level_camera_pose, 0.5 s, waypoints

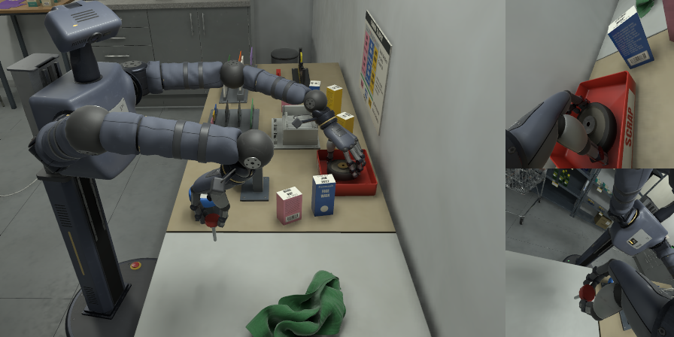R -110 616 745, 0 100 0, -87 0 49, 26, tips 15 25 125, 24 65 126, 6 66 125, -10 43 56, -22 42 51. L 255 770 1162, 15 99 -5, -60 13 79, 96, tips 15 11 124, 21 -102 125, 4 -100 126, -12 -96 121, -27 -96 106. Base. Camera 801, -2 55 84, 100 3 0
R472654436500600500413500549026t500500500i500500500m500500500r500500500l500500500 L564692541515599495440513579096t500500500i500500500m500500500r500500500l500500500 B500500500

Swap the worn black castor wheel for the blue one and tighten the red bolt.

R472654436500600500413500549011t502522494i498486496m500491496r500499500 L563693540515599495440513579096t500503498i500497498m500497500r500497500l500497499
